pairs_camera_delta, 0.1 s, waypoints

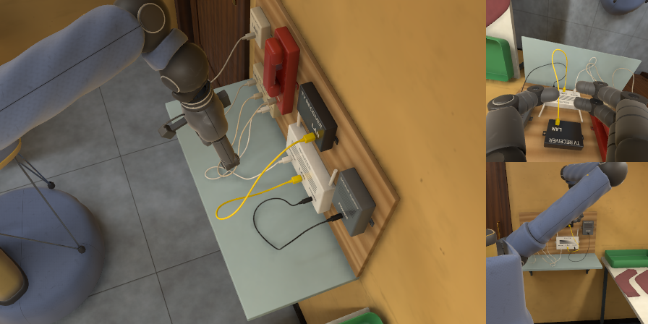R -46 -29 1067, 17 44 88, -47 -75 47, 24, tips 0 -24 159, 15 23 160, -15 22 160. Base. Camera 1238, 0 -53 -85

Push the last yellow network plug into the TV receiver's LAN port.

position x=-3 y=+0 z=-1 rotation rx=-0.2 ry=-0.5 rz=+0.3 grip=+1 thumb thumb_x=+0 thumb_y=+0 thumb_z=+0 index index_x=+0 index_y=+1 index_z=+0 middle middle_x=+0 middle_y=+0 middle_z=+0 | base forward=+0 left=+0 turn_left=+0.0
